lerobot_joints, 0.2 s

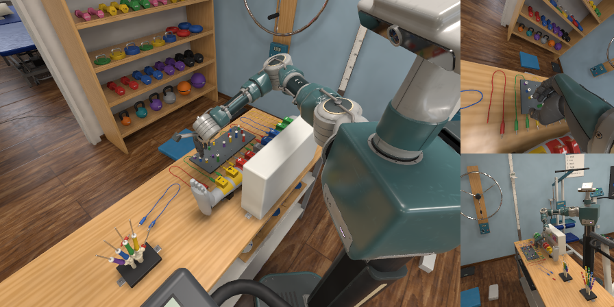R joints 77 83 -101 114 43 -84 116, 422 -453 920, -1 0 -100, 27 -96 0, 21, tips 15 29 124, 21 65 125, 4 65 125, -13 65 121, -28 68 109. Torso joints 749. Base. Camera 340 265 1577, -4 -73 -68, -100 6 -1
{"j1.pos": 77.4, "j2.pos": 83.0, "j3.pos": -100.6, "j4.pos": 114.1, "j5.pos": 43.2, "j6.pos": -84.1, "j7.pos": 115.7, "grip.pos": 22, "thumb_x.pos": 15.1, "thumb_y.pos": 28.7, "thumb_z.pos": 124.4, "index_x.pos": 20.7, "index_y.pos": 65.1, "index_z.pos": 125.1, "middle_x.pos": 4.4, "middle_y.pos": 64.8, "middle_z.pos": 125.5, "ring_x.pos": -12.8, "ring_y.pos": 65.5, "ring_z.pos": 121.4, "little_x.pos": -27.5, "little_y.pos": 67.7, "little_z.pos": 109.0, "t1.pos": 748.8, "forward.pos": 0.0, "left.pos": 0.0, "turn_left.pos": 0.0}

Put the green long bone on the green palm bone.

{"j1.pos": 74.2, "j2.pos": 86.9, "j3.pos": -101.5, "j4.pos": 111.8, "j5.pos": 42.8, "j6.pos": -81.3, "j7.pos": 119.3, "grip.pos": 22, "thumb_x.pos": 15.2, "thumb_y.pos": 28.5, "thumb_z.pos": 124.4, "index_x.pos": 20.6, "index_y.pos": 64.8, "index_z.pos": 125.0, "middle_x.pos": 4.4, "middle_y.pos": 64.9, "middle_z.pos": 125.5, "ring_x.pos": -12.7, "ring_y.pos": 65.5, "ring_z.pos": 121.4, "little_x.pos": -27.4, "little_y.pos": 67.4, "little_z.pos": 109.0, "t1.pos": 748.8, "forward.pos": -0.2, "left.pos": -0.1, "turn_left.pos": 0.0}
